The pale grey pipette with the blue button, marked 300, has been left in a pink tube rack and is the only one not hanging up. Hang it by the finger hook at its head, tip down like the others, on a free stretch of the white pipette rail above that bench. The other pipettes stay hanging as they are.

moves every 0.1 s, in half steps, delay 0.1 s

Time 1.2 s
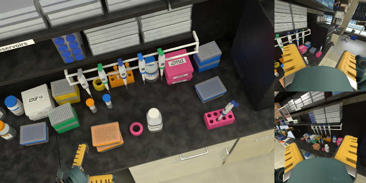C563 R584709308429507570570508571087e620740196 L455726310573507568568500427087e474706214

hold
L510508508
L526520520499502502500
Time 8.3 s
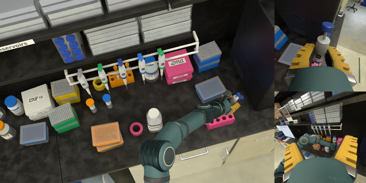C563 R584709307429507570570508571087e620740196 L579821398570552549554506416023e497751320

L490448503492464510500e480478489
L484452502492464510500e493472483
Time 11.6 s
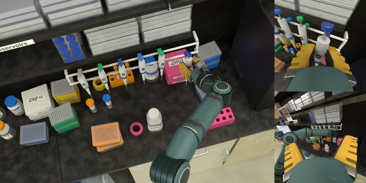C563 R584709308429507570570508571087e620740196 L527760410450530582586500552023e506727301

L484506550502496499500
L481508559
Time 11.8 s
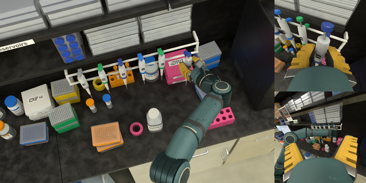C563 R584709307429507570570508571087e620740196 L527760412450530581585500552023e506728303

L486502549
L490498534
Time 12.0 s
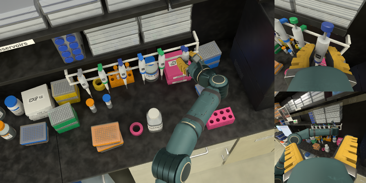C563 R584710308429507570570509571087e620740196 L525761418449530581584500554023e507733307

L495502520
L499510513502502499500
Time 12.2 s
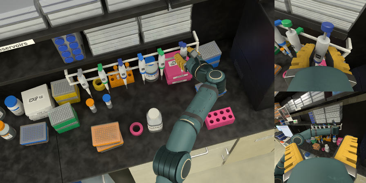C563 R584709307429507570570508571087e620740196 L523761422449529581584499554023e508736309

L500516506504502501500
L501524504505500503500
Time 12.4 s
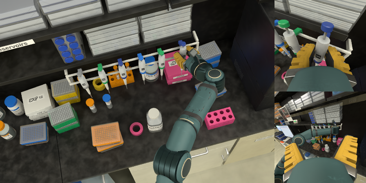C563 R584709307429507570570508571087e620740196 L523761423450529581585498553023e508737310

L501530504505500503500
L499522504505500503500
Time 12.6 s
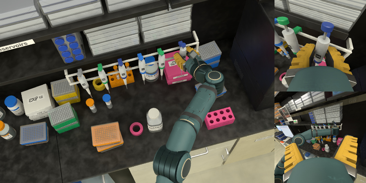C563 R584709307429507570570508571087e620740196 L523763423450526582585498553022e508737310

L500512500507498502500
L501504498
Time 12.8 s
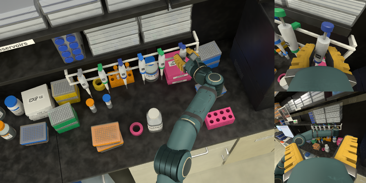C563 R584710308429507570570509571087e620740196 L523766424449524583585498553023e508738311

hold
hold
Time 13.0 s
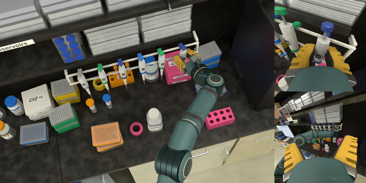C563 R584709307429507570570508571087e620740196 L523766424449522583585497553023e509738311

hold
L500502500498502501533
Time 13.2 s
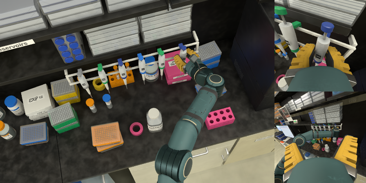C563 R584709307429507570570508571087e620740196 L523766424449522583585497553023e509738311

hold
L500502500499500498500
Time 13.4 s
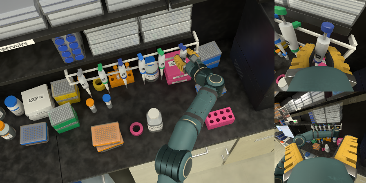C563 R584709307429507570570508571087e620740196 L523766424449522583585497553023e509738311

hold
L500500500500500500500
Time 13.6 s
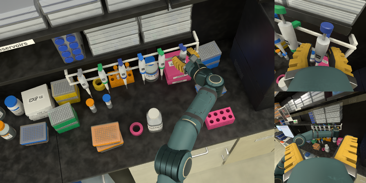C563 R584709308429507570570508571087e620740196 L523767424449523583585497553053e509738311

hold
L499500498
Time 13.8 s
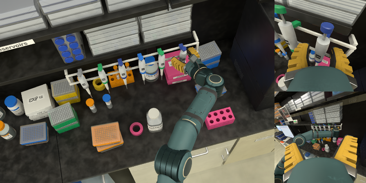C563 R584709307429507570570508571087e620740196 L523767424449523583585497553054e509738311

L506498490
L513496478
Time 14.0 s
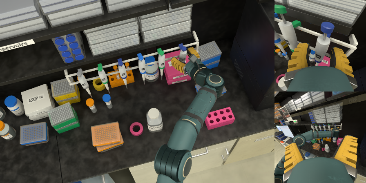C563 R584709308429507570570508571087e620740196 L523767423449523583585497553054e509738310

L524496458
L536496441
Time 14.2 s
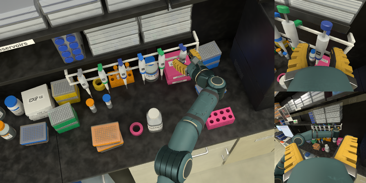C563 R584709308429507570570508571087e620740196 L525766420449523583585497553054e509737309

L546494426
L553492418
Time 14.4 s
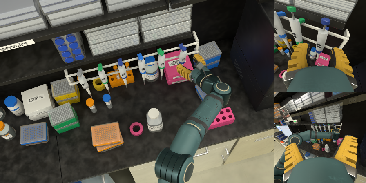C563 R584709308429507570570508571087e620740196 L529766413449522583585497553054e509733306

L549490421
L543490429e517470462
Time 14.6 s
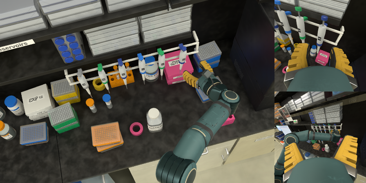C563 R584709307429507570570508571087e620740196 L535765404450522583585497552054e510728302

L531492446
L522494465
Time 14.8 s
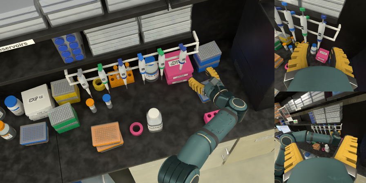C563 R584709307429507570570508571087e620740196 L539764397449522583585497552054e512725297

L510496485
hold
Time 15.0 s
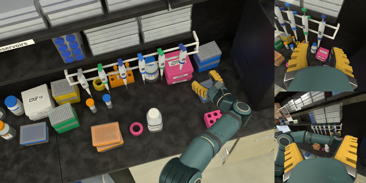C563 R584709307429507570570508571087e620740196 L541763394449522583585497553054e513723295

hold
hold
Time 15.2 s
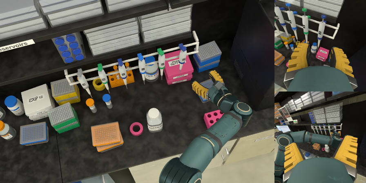C563 R584709308429507570570508571087e620740196 L541763394449523583585497553054e513723295

hold
hold
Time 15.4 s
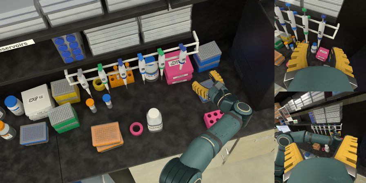C563 R584709307429507570570508571087e620740196 L541763394449523583585497553054e513723295

L500500500
hold
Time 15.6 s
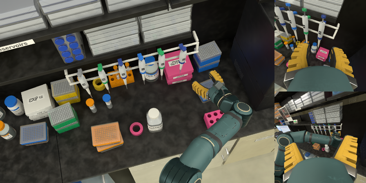C563 R584709307429507570570508571087e620740196 L541763394449523583585497553054e513723295

hold
hold
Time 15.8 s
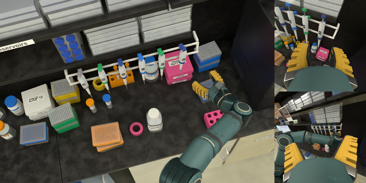C563 R584709307429507570570508571087e620740196 L541763394449523583585497553054e513723295

done
